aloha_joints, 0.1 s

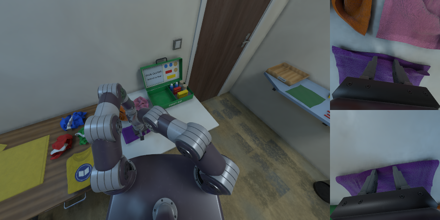R joints -51 54 36 56 -2 33 21, 365 180 25, 3 1 -100, -52 86 -1, 43. L joints 8 49 30 81 3 22 -159, 460 238 27, -3 -2 -100, 52 -86 0, 43. Torso joints 729. Base. Head 0 54. Camera 15 2 834, 58 0 -81, 0 -100 0
[0.131, 0.853, 0.521, 1.410, 0.047, 0.391, -2.772, 0.46, -0.890, 0.938, 0.625, 0.974, -0.033, 0.570, 0.374, 0.46, 0.729, 0.000, 0.000, 0.000, 0.001, 0.950]

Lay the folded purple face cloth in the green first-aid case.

[0.130, 0.867, 0.521, 1.399, 0.048, 0.387, -2.771, 0.46, -0.890, 0.951, 0.624, 0.966, -0.033, 0.567, 0.384, 0.46, 0.729, 0.000, 0.000, 0.000, -0.001, 0.949]
